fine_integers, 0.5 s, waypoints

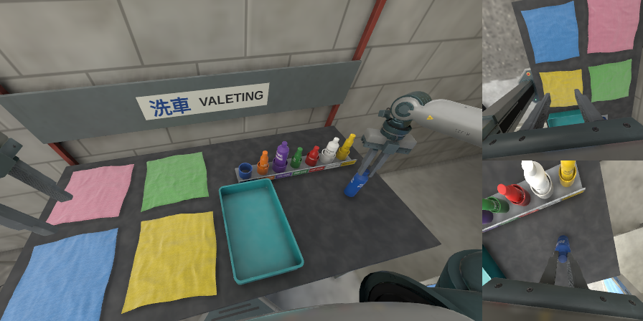R 452 -556 148, -10 5 -99, -46 -89 0, 21. L 373 309 344, 0 -14 -99, 100 1 0, 61. Base. Head -12 48. Camera 131 -17 686, 65 -14 -74, -21 -98 0
45192,-55614,14781,-30219,7389,1707,2118,37348,30861,34350,21402,21535,-1515,6106,0,0,0,-2088,8368

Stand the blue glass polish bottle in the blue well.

45853,-53782,21023,-30217,7385,1700,1537,37329,30899,34349,21398,21530,-1518,6106,-7,13,0,-2089,8360
